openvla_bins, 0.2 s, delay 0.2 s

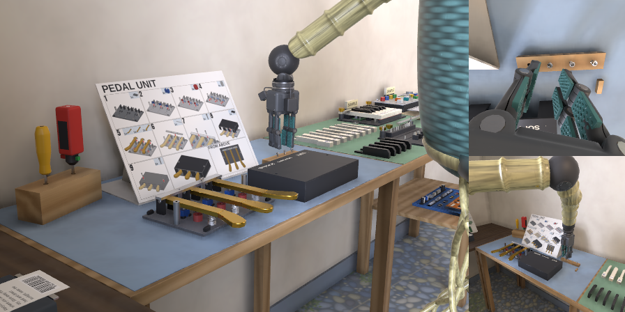R 136 -44 1601, -1 97 25, 87 -12 48, 30. Camera 432, 0 -97 -26

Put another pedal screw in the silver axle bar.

127 136 130 128 128 128 58
